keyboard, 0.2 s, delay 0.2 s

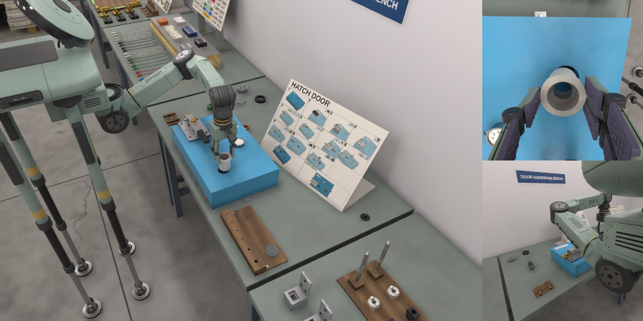R -62 878 1012, 0 100 0, -89 0 -45, 50. Base. Camera 1042, 0 67 74, 100 0 0

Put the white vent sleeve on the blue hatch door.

> a2 f3 w2 x10
